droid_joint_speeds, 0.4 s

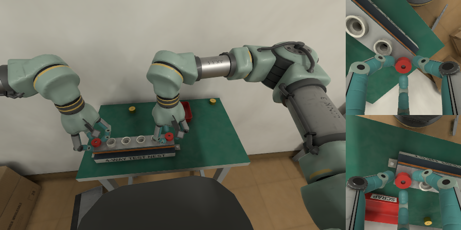R joints 96 21 -91 114 -119 108 167, 409 -40 87, 0 0 -100, 32 95 0, 37, tips 0 -26 146, 23 13 146, -23 13 146. L joints 110 45 -110 121 -109 93 -155, 419 203 88, 0 0 -100, -94 33 0, 37, tips 0 27 147, 23 -13 146, -23 -13 147. Torso joints 245. Base. Camera 106 -10 502, 69 -10 -72, -14 -99 0

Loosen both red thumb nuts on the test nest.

[0.00, 0.00, 0.00, 0.00, 0.00, 0.00, 0.02, 0.74, 0.000, 0.000, 0.000, 0.000, 0.000, 0.000, 0.000, 0.000, 0.000, 0.00, 0.00, 0.00, 0.00, 0.00, 0.00, -0.01, 0.75, 0.000, 0.000, 0.000, 0.000, 0.000, 0.000, 0.000, 0.000, 0.000, 0.000, 0.000, 0.000, 0.000]
